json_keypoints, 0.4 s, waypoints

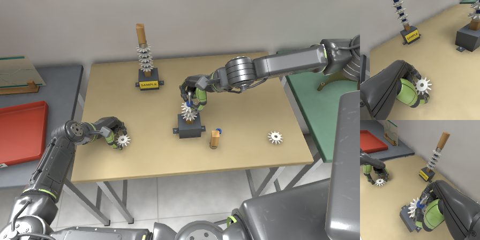R 471 129 146, -12 31 -94, 94 34 0, 11, tips 18 28 107, 18 64 108, 7 44 68, -10 41 60, -21 41 55. L 484 365 15, -13 -31 -94, -92 39 0, 27, tips 16 -18 124, 15 -76 125, 7 -43 74, -10 -41 66, -21 -39 60. Base. Camera -2 261 767, 56 -12 -82, -24 -97 -2
{"right": {"points": [484.7, 91.0, 259.1, 456.3, 123.4, 146.0, 485.3, 134.0, 146.0], "thumb": [17.5, 28.0, 106.7], "index": [18.0, 63.8, 108.2], "middle": [6.8, 44.1, 67.5], "ring": [-10.0, 41.4, 59.9], "little": [-21.3, 40.7, 54.5]}, "left": {"points": [499.9, 402.6, 128.0, 462.4, 374.6, 15.0, 505.9, 355.9, 15.1], "thumb": [15.5, -17.5, 124.4], "index": [15.1, -76.2, 125.2], "middle": [6.6, -43.5, 74.3], "ring": [-9.9, -40.6, 65.7], "little": [-21.0, -38.8, 59.5]}, "base": [0.0, 0.0, 0.000]}

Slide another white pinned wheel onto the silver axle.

{"right": {"points": [485.8, 88.4, 270.9, 453.7, 119.4, 157.9, 490.0, 132.7, 157.8], "thumb": [16.8, 24.0, 106.7], "index": [16.9, 70.6, 108.4], "middle": [6.8, 44.0, 73.0], "ring": [-10.0, 40.3, 64.4], "little": [-21.5, 40.1, 57.6]}, "left": {"points": [500.2, 403.3, 126.8, 471.5, 370.6, 14.2, 496.6, 360.1, 14.1], "thumb": [15.8, -27.7, 123.1], "index": [16.6, -66.4, 123.8], "middle": [6.6, -43.5, 69.0], "ring": [-9.8, -40.5, 60.5], "little": [-20.2, -38.9, 54.7]}, "base": [-0.2, -0.4, 0.000]}
